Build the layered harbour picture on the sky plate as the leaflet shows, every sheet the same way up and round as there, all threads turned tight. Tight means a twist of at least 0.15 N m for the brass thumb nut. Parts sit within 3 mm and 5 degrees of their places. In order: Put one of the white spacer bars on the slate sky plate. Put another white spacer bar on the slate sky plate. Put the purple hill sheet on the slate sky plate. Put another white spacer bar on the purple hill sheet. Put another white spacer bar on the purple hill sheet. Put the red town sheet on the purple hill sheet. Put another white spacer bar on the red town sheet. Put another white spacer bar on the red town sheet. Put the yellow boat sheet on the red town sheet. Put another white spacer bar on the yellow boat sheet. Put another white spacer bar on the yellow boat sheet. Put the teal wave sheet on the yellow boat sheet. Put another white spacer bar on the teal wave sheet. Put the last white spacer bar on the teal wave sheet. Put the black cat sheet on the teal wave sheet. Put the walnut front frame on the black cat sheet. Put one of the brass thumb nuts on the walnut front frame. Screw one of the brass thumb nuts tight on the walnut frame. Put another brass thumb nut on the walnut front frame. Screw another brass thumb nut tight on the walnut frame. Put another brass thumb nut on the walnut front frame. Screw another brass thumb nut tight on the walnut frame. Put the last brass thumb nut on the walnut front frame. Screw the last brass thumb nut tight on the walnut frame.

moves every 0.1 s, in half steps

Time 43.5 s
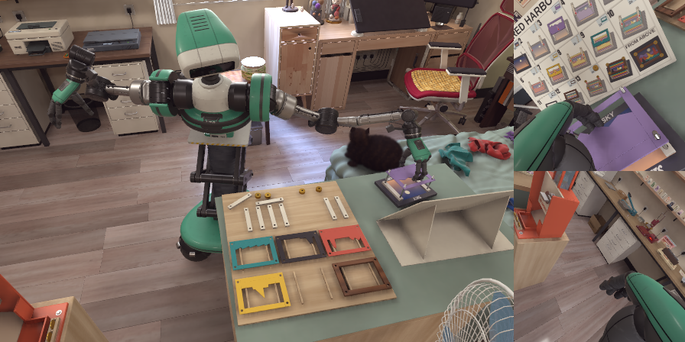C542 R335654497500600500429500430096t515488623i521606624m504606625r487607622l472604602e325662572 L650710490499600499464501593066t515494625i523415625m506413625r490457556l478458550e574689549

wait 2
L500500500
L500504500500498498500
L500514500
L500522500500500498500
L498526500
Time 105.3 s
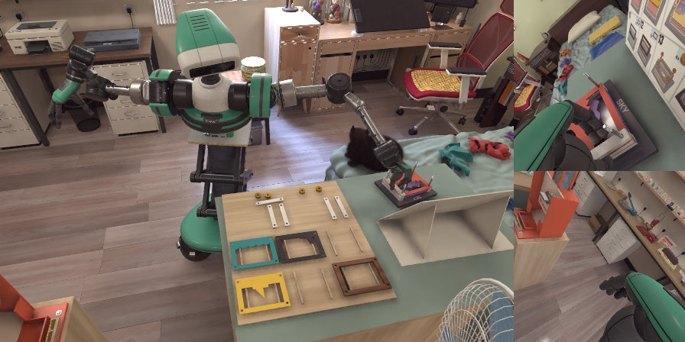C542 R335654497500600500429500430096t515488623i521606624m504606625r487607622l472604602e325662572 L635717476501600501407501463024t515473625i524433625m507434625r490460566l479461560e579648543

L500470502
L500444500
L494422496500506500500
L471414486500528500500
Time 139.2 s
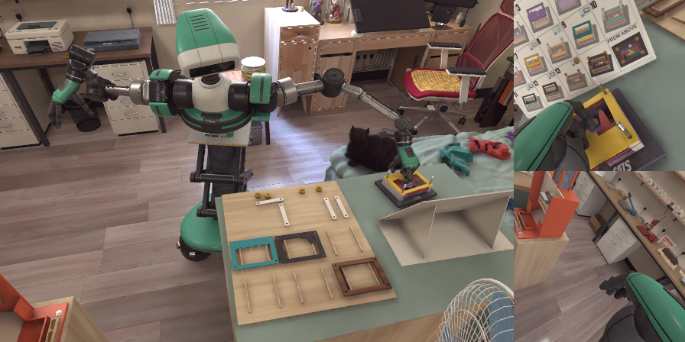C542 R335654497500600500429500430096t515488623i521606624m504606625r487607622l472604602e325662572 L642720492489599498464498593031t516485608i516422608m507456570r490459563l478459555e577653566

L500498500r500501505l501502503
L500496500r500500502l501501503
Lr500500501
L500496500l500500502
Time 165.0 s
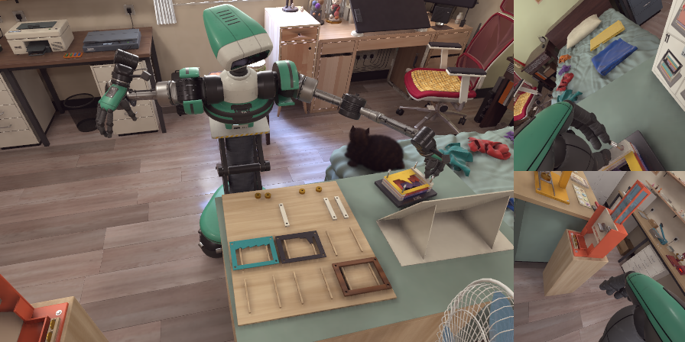C542 R381654485500600500451500413096t515488623i521606624m504606625r487607622l472604602e351662555 L670713487500600500406500465005t515463624i524442625m506443625r490460566l479461560e599671549

L500470500
L500462500
L500456500t500499500
L500458502
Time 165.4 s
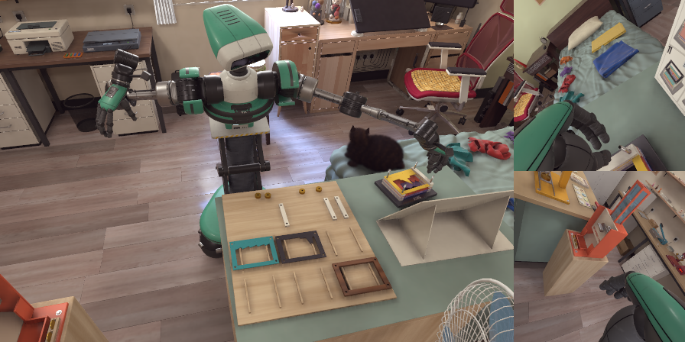C542 R381654485500600500451500413096t515488623i521606624m504606625r487607622l472604602e351662555 L670704487500600500406500465006t515464625i524442625m506443625r490460566l479461560e599669549

L500466500
L500478500
hold
hold
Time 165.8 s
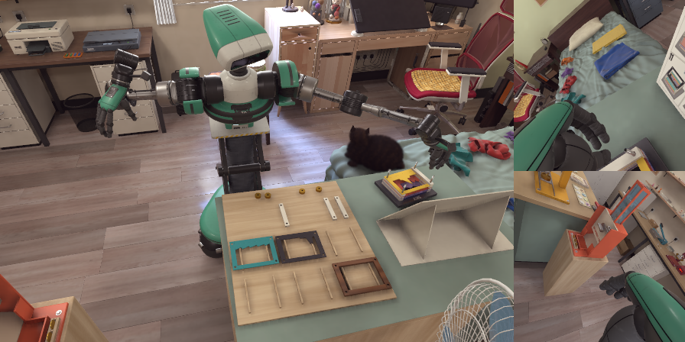C542 R381654485500600500451500413096t515488623i521606624m504606625r487607622l472604602e351662555 L670700487500600500406500465006t515464625i524442625m506443625r490460566l479461560e599667548

hold
Lt500505500i500495501m500494500
L500498500t500509500i500491501m500490500
Li500492500
hold
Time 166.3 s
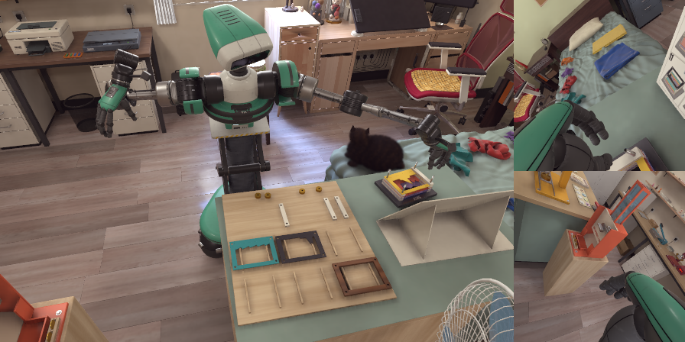C542 R381654485500600500451500413096t515488623i521606624m504606625r487607622l472604602e351662555 L670700487500600500406500465021t515471625i524435626m506435625r490460566l479461560e598667548

hold
hold
hold
L500498502
L498490500
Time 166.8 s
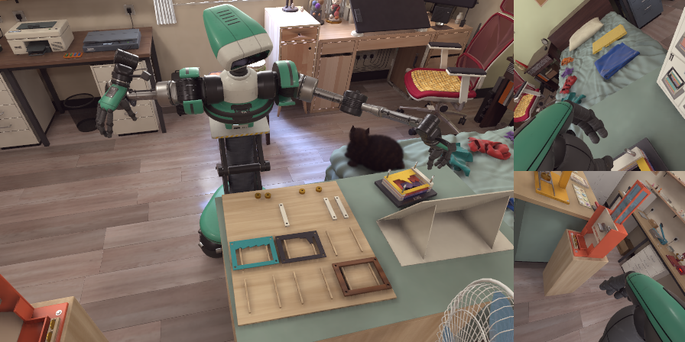C542 R381654485500600500451500413096t515488623i521606624m504606625r487607622l472604602e351662555 L670700487500600500406500465024t515472625i524434625m506433625r490460566l479461560e599667548

L496478500
L477474494500502500500
L447476484502504500500e507498516
L414484474502506500500
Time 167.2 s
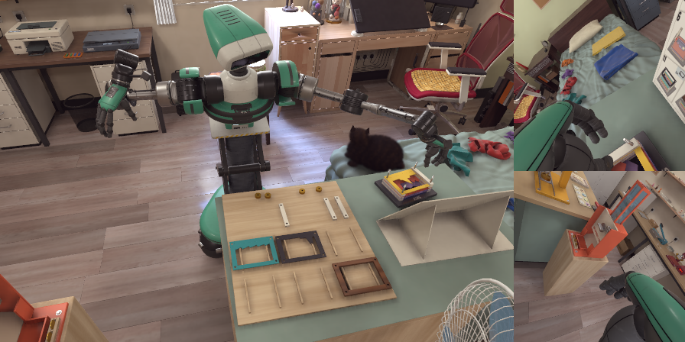C542 R381654485500600500451500413096t515488623i521606624m504606625r487607622l472604602e351662555 L663696485501600500406501466024t515472625i524433625m506433625r490460566l479461560e599666549

L391490468500506500500
L379498463500506502500
L375500463500508502500
L375506461500508502500e491514485
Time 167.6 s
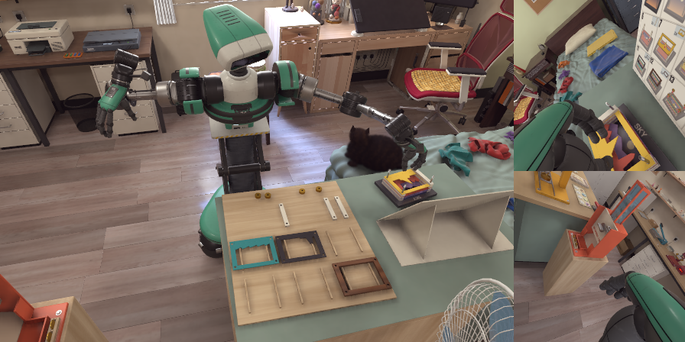C542 R381654485500600500451500413096t515488623i521606624m504606625r487607622l472604602e351663555 L638695477501600500404501471024t515472625i524433625m506433625r490460566l479461560e600670551

L375514461502508502500e493492482
L377524461502508502500e493476480
L381534464500506502500e490476477
L383544464500506502500e484488469
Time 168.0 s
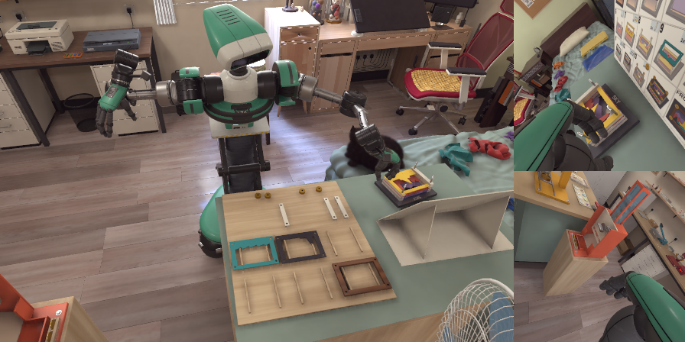C542 R381654485500600500451500413096t515488623i521606624m504606625r487607622l472604602e351662555 L613701469501600500403501476024t515472625i524433625m506433625r490460566l479461560e598667547

L385552466500506502500e479500461
L387556464500508502500e473510456
L389556464500508502500e466514452
L398552469500506502500e464510452
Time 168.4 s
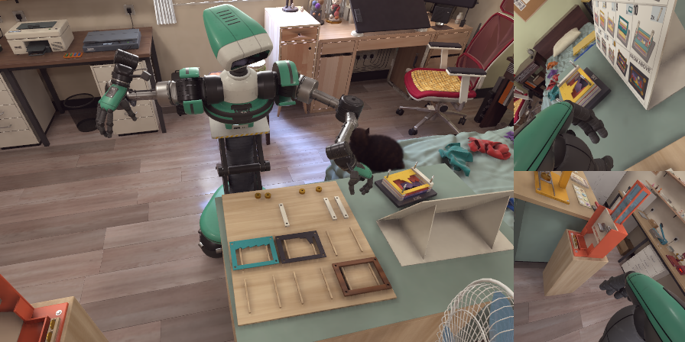C542 R381654485500600500451500413096t515488623i521606624m504606625r487607622l472604602e351662555 L589713461500600500402501481024t515472625i524433625m506433625r490460566l479461560e592669538

L414548476500504502500e469498460
L443540482500504500500e476494470
L471534490e487496485
L492524497
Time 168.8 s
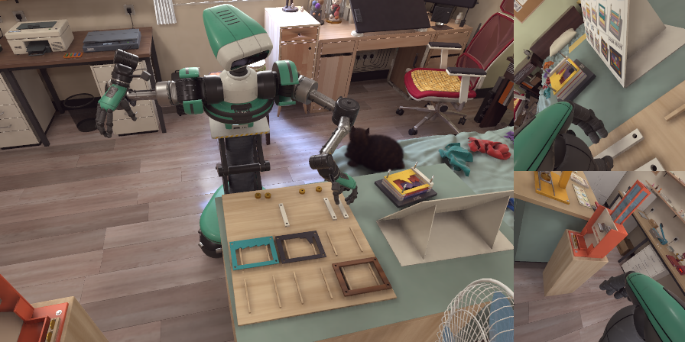C542 R381654485500600500451500413096t515488623i521606624m504606625r487607622l472604602e351662555 L579721458501600500401501483024t515472625i524433625m506433625r490460566l479461560e587668532

hold
L500502502
hold
hold
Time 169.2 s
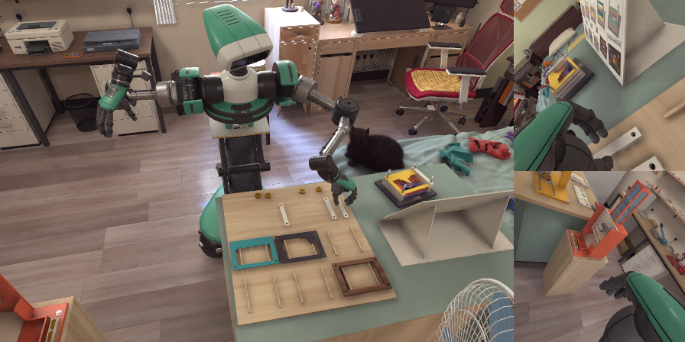C542 R381654485500600500451500413096t515488623i521606624m504606625r487607622l472604602e351662555 L579722458500600500401500483024t515472625i524433625m506433625r490460566l479461560e587669532

L502504498
L502510498
L500516498
L500516500
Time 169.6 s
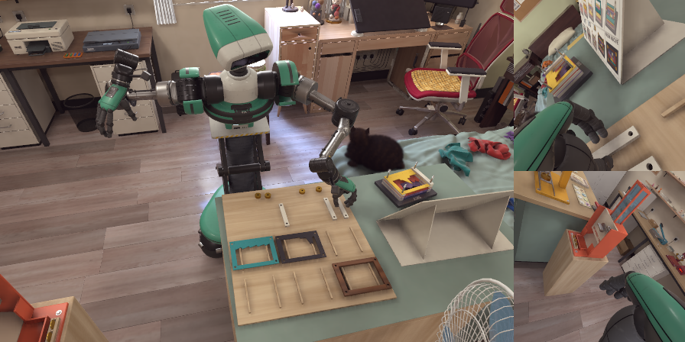C542 R381654485500600500451500413096t515488623i521606624m504606625r487607622l472604602e351662555 L579724458500600500401500483024t515472625i524433625m506433625r490460566l479461560e587669531

L500514500
L500512500
hold
hold
L500502502t500495499i500502500m500503500
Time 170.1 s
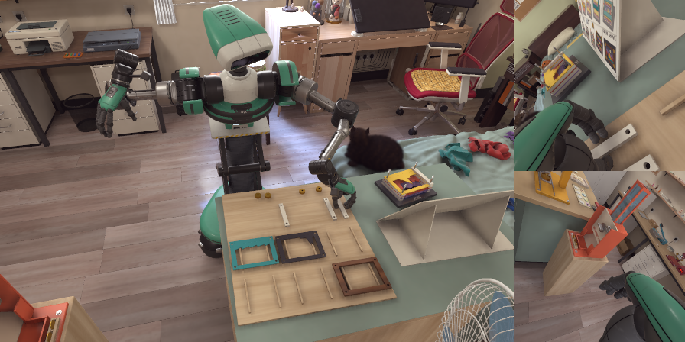C542 R381654485500600500451500413096t515488623i521606624m504606625r487607622l472604602e351662555 L579726458500600500401500483024t515472625i524433625m506433625r490460566l479461560e587670531

Lt500493500i500504500m500505500
Li500504500m500505500
Lt500495500i500504500m500505500
Li500504500m500504500
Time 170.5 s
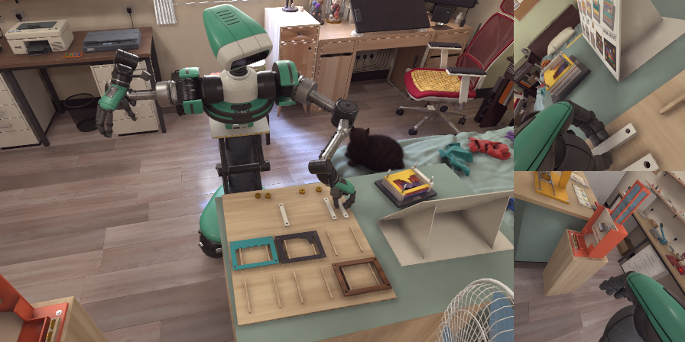C542 R380654485500600500451500413096t515488623i521606624m504606625r487607622l472604602e351662555 L579726458500600500401500483015t515468625i524438625m506438626r490460566l479461560e587670531

Lt500496499i500500499m500501500
Lt501491497i500501499m500502498r500500499l500500499
Lt501487496i499503499m500504498r500500497l501500497
Lt501487496i499505499m500505497
